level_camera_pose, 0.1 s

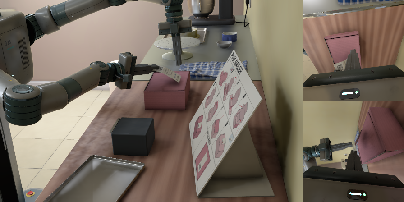R -18 480 1506, 76 17 63, -25 97 4, 0. L 81 481 1572, 5 99 -11, 99 -7 -15, 0. Base. Camera 619, -2 38 93, 100 6 0
R495620627576517563475597504000 L520620643505599489599493485000 B500500500

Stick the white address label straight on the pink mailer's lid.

R496620627575517563474597504000
